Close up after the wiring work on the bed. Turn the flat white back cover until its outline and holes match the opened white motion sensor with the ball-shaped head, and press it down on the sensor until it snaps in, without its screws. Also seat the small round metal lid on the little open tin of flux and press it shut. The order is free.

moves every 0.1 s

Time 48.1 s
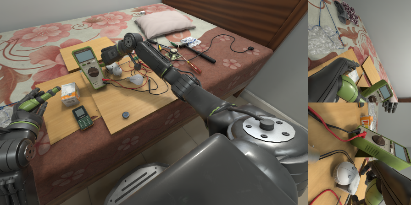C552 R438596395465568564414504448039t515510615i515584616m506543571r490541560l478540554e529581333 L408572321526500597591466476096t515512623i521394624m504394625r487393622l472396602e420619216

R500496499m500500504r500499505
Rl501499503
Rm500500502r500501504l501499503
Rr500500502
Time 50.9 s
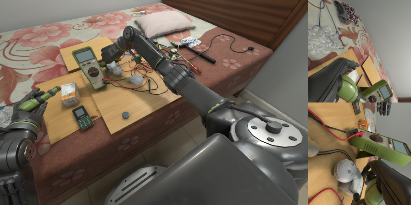C552 R438599396464579550419501441032t515515610i515579610m506544568r490540561l479539555e521573334 L408572321526500597591466476096t515512623i521394624m504394625r487393622l472396602e420619216

hold
Rm500500497r500501497l500501498
hold
Rm500500497r500501498l500501498
R501499500
R501497500m500501498r499501499l500501499
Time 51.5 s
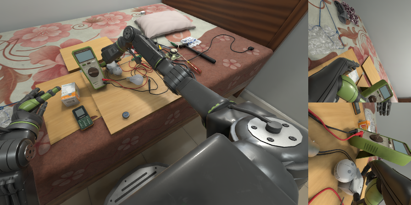C552 R438599396464579550419501441032t515515610i515579610m506544564r490541557l479540552e521573334 L408572321526500597591466476096t515512623i521394624m504394625r487393622l472396602e420619216

hold
R500497499500498500500
R500498499500497500500r500501499l500501499
R500500499500498500500
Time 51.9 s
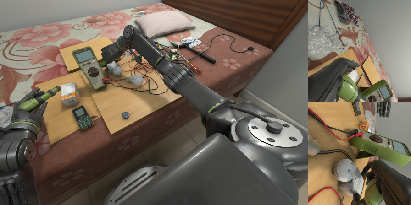C552 R438599396463579549421501439032t515515610i515579610m506545563r490542556l478542551e521572334 L408572320526500597591466476096t515512623i521394624m504394625r487393622l472396602e420619216

R501502499
R502504499
R502505499
R502507499
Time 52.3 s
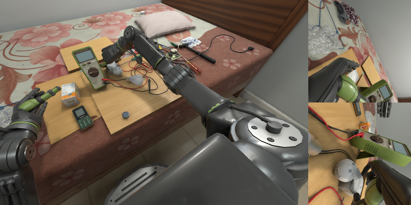C552 R438599396462578549421501439032t514515610i515579610m506545563r490542556l478542551e521572335 L408572321526500597591466476096t515512623i521394624m504394625r487393622l472396602e420619216

R503509499
R504511499
R504512499
R504514499t505510498r500501500
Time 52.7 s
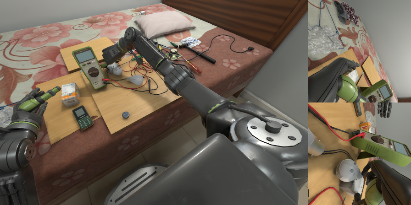C552 R438600396462578549421500439032t513515610i515580610m506545563r490542556l478542551e522573335 L408572321526500597591466476096t515512623i521394624m504394625r487393622l472396602e420619216

R504514500
hold
Rt503509499
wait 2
R501507500
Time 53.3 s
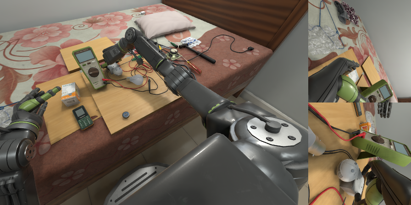C552 R438600396461578549421500439032t512516609i515580610m506545563r490543556l478542551e522574335 L408572321526500597591466476096t515512623i521394624m504394625r487393622l472396602e420619216

R499502500
R499501500
hold
hold
R500499500500500500500
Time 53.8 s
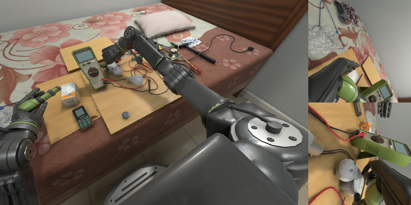C552 R438600396462579549421501438032t513515610i515580610m506545563r490543556l478542551e521573334 L408572321526500597591466476096t515512623i521394624m504394625r487393622l472396602e420619216

hold
hold
hold
R500499499
hold
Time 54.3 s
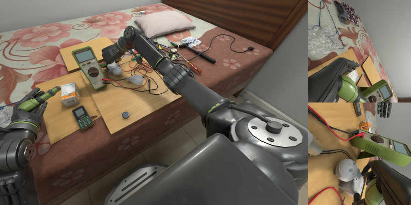C552 R438600396463579549421501438032t514515610i515579610m506545563r490543556l478542551e521572334 L408572321526500597591466476096t515512623i521394624m504394625r487393622l472396602e420619216

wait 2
Rt500507499i501493499
R500500500t500502500i500498500
R500501500t500499502i500501502
R500502500t500497505i500504506
